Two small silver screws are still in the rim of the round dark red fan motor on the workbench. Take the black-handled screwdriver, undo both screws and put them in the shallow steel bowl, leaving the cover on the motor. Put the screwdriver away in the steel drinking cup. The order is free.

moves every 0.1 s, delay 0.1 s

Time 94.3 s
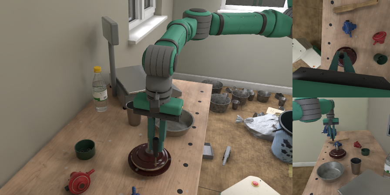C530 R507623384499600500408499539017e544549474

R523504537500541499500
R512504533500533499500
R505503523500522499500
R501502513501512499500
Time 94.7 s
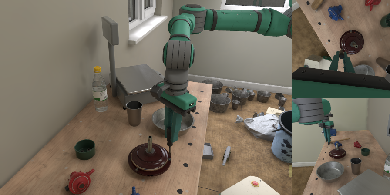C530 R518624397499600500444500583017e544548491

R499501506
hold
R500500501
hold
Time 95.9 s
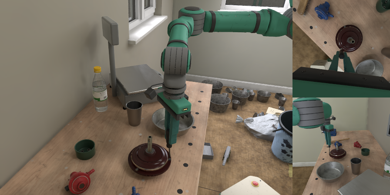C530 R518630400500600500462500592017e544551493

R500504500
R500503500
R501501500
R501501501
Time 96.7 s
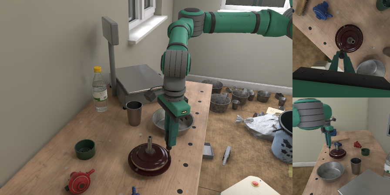C530 R518631400500600500463500593017e544552493

R501500502
R501500502
R500501501
R499502499501496500500
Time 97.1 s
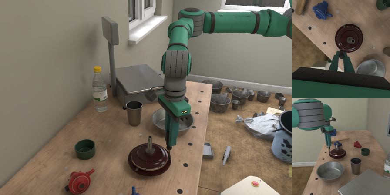C530 R518632400500600499463501593017e544552494

R500501499501477500500
R500501499500458500500
R501501499499454500500
R501501497499460500500
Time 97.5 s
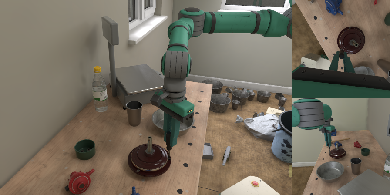C530 R518632400500600501431499572017e544552493

R501501498499475500500
R500501498499489499500
hold
hold
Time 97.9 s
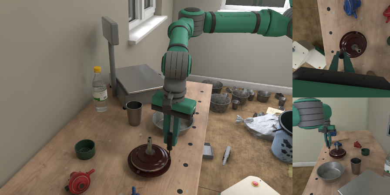C530 R518632400500600501412500548017e544551492

hold
hold
hold
R501501500498478500500
R501500501498456500500e500505505
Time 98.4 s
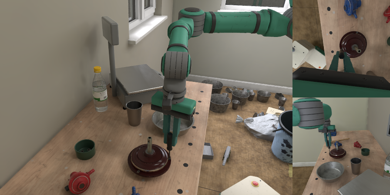C530 R518632400500600501411500545017e544551492

R501500501499447500500
R501500501500446499500
R501500501500446500500
R501500501500446500500
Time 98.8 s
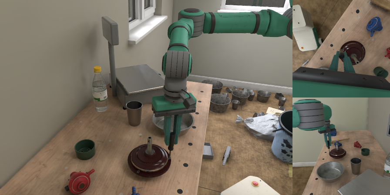C530 R518632400500600500402500479017e544552493

R501500501501446500500
R500500501501447500500
R500500501500447500500
R500501502500446500500
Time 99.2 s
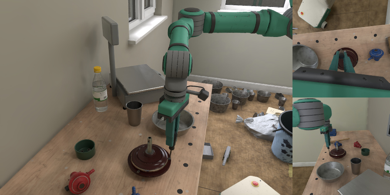C530 R519632400500600500455500411017e544552494

R500501501500446500500
R500501501500446501500
R499501501500446501500
R499501501500446501500
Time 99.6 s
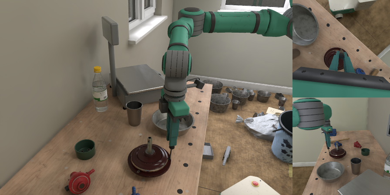C530 R519632401500600500532499405017e544552494

R499501501500446500500
R499501501500450501500
R499501501500468501500
hold
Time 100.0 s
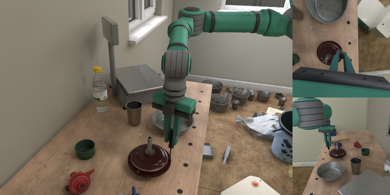C530 R519632401500600500587500452017e544551494

hold
hold
R500498500500503501500
R500495500500509501500e500501500
R500495500500527500500
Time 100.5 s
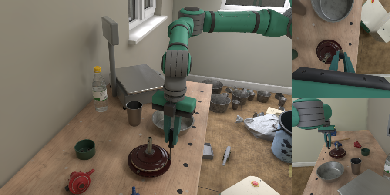C530 R519632401500600500589500454017e544551494

R500498500500544499500
R501499499500552500500
R501499499500553500500
R501499499500553500500
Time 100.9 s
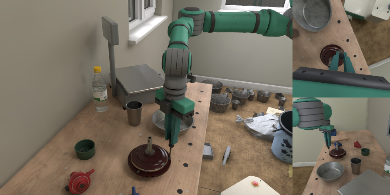C530 R519631401500600500552500414017e544551494

R500500499500554500500
R500500499500554500500
R500500499500554500500
R500499499500554500500
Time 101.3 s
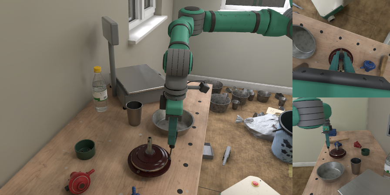C530 R519631400500600500476500403017e544551494

R500499499500554500500
R499500499500553500500e500503499
R499500499500553500500e500504499
R499500499500554500500
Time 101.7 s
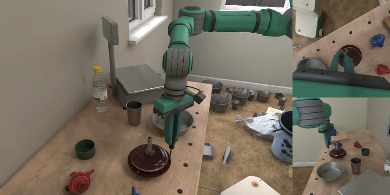C530 R519631400500600500414500449017e544551493

R499499499500554500500
R499500500500554500500
R499501500500550500500
R499502501500532500500
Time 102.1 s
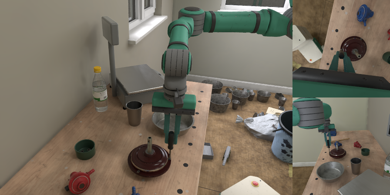C530 R518631400500600500403500526017e544551493

hold
R500501502
R500500502500500500500
R500501503
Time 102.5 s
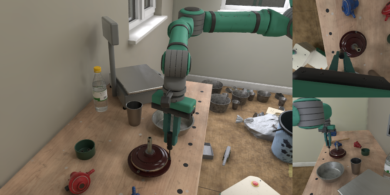C530 R518631400500600500414500552017e544551493

R500501502500497500500
R500501501501478500500
R501501499501457500500
R501501499501447501500
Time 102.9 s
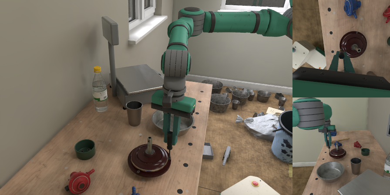C530 R518632400500600499409501541017e544551494

R501500500500445500500
R501500500500445500500
R501500500500445500500
R501500500500445500500
